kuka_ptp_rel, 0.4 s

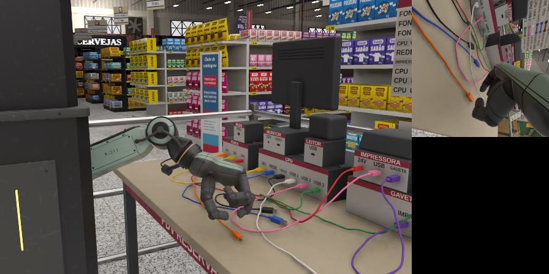R joints 109 -5 116 -22 -64 -22, -168 -435 43, -60 3 -80, -13 -99 6, 9, tips 22 36 129, 24 76 131, 8 53 89, -13 48 80. Torso joints 654. Base. Camera -869 -14 382, 88 -44 -18, -45 -89 -1

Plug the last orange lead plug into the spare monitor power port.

PTP_REL {A1 -0.40, A2 -0.22, A3 -0.98, A4 -2.05, A5 1.57, A6 0.39}
